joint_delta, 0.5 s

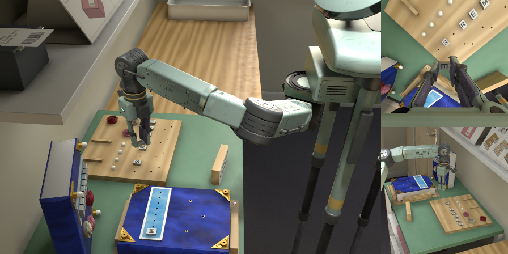R joints -66 113 81 90 66 99 20, 719 151 145, 0 0 -100, -73 -68 0, 23. Torso joints 606. Base. Camera 473 1080 867, 8 -81 -58, -100 -10 -1

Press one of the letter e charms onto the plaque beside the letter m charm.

R421501505488505502182477 T501 B500500500
